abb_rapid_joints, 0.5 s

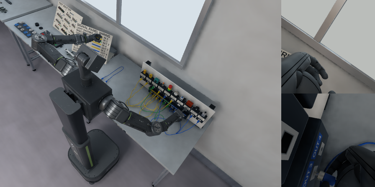R joints 37 48 -40 55 66 -50 105, 606 -445 47, 56 58 -59, -1 -71 -71, 4, tips 15 26 90, 15 47 93, 5 37 53, -8 36 47, -18 35 43. L joints 39 105 -56 113 57 8 118, 506 400 390, 56 -79 -26, -82 -58 0, 14, tips 14 -21 91, 14 -58 91, 5 -37 62, -8 -33 56, -18 -33 50. Torso joints 801. Base. Camera -328 -618 1390, 51 32 -79, 66 -74 13
T_ROB_R: MoveAbsJ [37.2,47.9,-39.7,54.6,65.8,-50.3,105.5], vmax, fine, tool0;
T_ROB_R: g_MoveTo 3.6;
T_ROB_R: Set_thumb [14.7,25.8,90.4];
T_ROB_R: Set_index [15.3,46.6,92.9];
T_ROB_R: Set_middle [5.3,37.4,52.7];
T_ROB_R: Set_ring [-8.4,35.6,47.2];
T_ROB_R: Set_little [-18.5,34.8,42.8];
T_ROB_L: MoveAbsJ [39.3,104.8,-55.5,113.5,56.5,8.2,117.6], vmax, fine, tool0;
T_ROB_L: g_MoveTo 14.1;
T_ROB_L: Set_thumb [13.9,-20.8,90.8];
T_ROB_L: Set_index [14.1,-58.2,91.4];
T_ROB_L: Set_middle [4.7,-37.0,62.4];
T_ROB_L: Set_ring [-8.1,-33.5,55.6];
T_ROB_L: Set_little [-17.9,-32.6,50.0];
Set_torso [801.2];
Set_base [0.0,0.0,0.0];

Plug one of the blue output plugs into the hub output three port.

T_ROB_R: MoveAbsJ [37.4,47.8,-39.8,54.4,65.6,-50.4,105.5], vmax, fine, tool0;
T_ROB_R: g_MoveTo 0.0;
T_ROB_R: Set_thumb [15.5,35.4,85.9];
T_ROB_R: Set_index [17.5,35.0,85.4];
T_ROB_R: Set_middle [5.2,37.5,52.7];
T_ROB_R: Set_ring [-8.8,36.2,47.4];
T_ROB_R: Set_little [-17.9,34.9,43.7];
T_ROB_L: MoveAbsJ [39.2,104.7,-55.4,113.4,56.4,8.3,117.6], vmax, fine, tool0;
T_ROB_L: g_MoveTo 14.3;
T_ROB_L: Set_thumb [13.9,-20.8,90.9];
T_ROB_L: Set_index [14.2,-58.9,91.3];
T_ROB_L: Set_ring [-8.1,-33.4,55.6];
T_ROB_L: Set_little [-17.5,-32.7,49.4];
Set_base [0.1,0.0,0.0];
